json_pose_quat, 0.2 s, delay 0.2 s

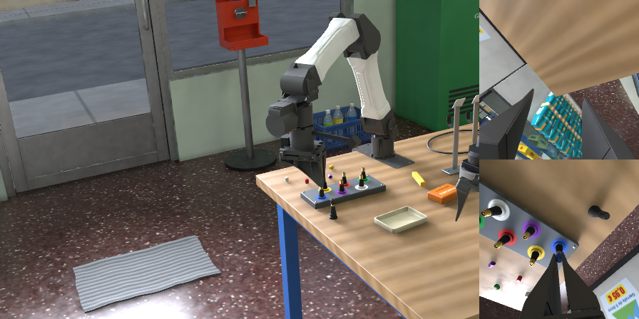R 370 -150 60, 0 0 -100, 77 64 0, 9. L 338 306 124, 45 -10 -89, -49 80 -34, 75. Camera 1158 1034 700, -41 -84 -37, -88 47 -9
{"right": {"position": [0.370, -0.150, 0.060], "rotation": [0.000, 0.425, 0.905, -0.002], "gripper": 0.009}, "left": {"position": [0.338, 0.306, 0.124], "rotation": [0.207, -0.293, 0.926, -0.117], "gripper": 0.075}}

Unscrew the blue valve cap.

{"right": {"position": [0.369, -0.151, 0.060], "rotation": [-0.005, -0.008, 1.000, 0.002], "gripper": 0.004}}
